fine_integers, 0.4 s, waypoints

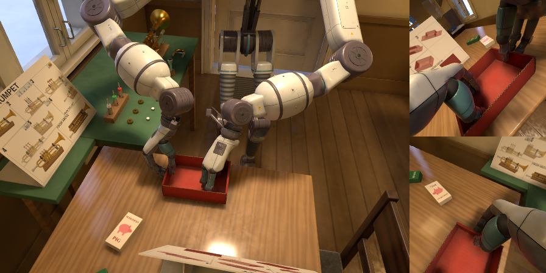R 650 -366 788, 32 32 -89, -7 -93 -36, 10, tips 21 45 152, 29 75 154, 6 75 154. L 670 -209 762, 1 0 -100, -88 48 0, 50, tips 21 -23 153, 30 -93 155, 6 -94 154. Camera 1324 -274 1591, -72 4 -69, 4 100 1
65037,-36629,78751,-27496,1793,-4377,969,2082,4491,15214,2863,7465,15381,576,7534,15357,67045,-20860,76219,-15981,26998,-43,5011,2122,-2302,15315,2961,-9341,15480,604,-9363,15418

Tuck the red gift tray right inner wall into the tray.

65056,-37814,80655,-24891,1427,-3271,922,2095,4390,15155,2862,7428,15382,577,7464,15339,67007,-20710,74804,-16095,26874,41,4847,2449,-2548,15329,3002,-9479,15505,608,-9316,15426
